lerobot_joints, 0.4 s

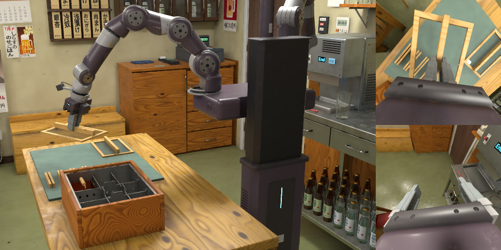R joints 59 3 23 132 122 46 6, 372 -446 1180, 84 -22 -50, -11 -96 24, 94. L joints 75 38 24 81 34 25 110, 241 662 1006, 29 19 -94, 56 -83 0, 13. Torso joints 819. Base. Camera -1388 913 1464, 88 -40 -28, -41 -91 0
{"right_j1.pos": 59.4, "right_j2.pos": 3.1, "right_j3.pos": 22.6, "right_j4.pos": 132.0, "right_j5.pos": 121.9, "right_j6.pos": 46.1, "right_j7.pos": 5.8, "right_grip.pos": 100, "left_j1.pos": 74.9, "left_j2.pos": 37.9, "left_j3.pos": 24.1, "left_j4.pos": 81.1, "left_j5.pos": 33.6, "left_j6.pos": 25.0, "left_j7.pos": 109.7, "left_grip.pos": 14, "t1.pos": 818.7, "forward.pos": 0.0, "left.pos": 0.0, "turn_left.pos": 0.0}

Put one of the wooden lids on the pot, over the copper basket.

{"right_j1.pos": 59.4, "right_j2.pos": 3.1, "right_j3.pos": 22.6, "right_j4.pos": 132.0, "right_j5.pos": 121.9, "right_j6.pos": 46.1, "right_j7.pos": 5.8, "right_grip.pos": 100, "left_j1.pos": 89.2, "left_j2.pos": 32.2, "left_j3.pos": 26.4, "left_j4.pos": 87.8, "left_j5.pos": 35.9, "left_j6.pos": 20.4, "left_j7.pos": 112.2, "left_grip.pos": 0, "t1.pos": 818.7, "forward.pos": 0.2, "left.pos": 0.0, "turn_left.pos": 0.0}
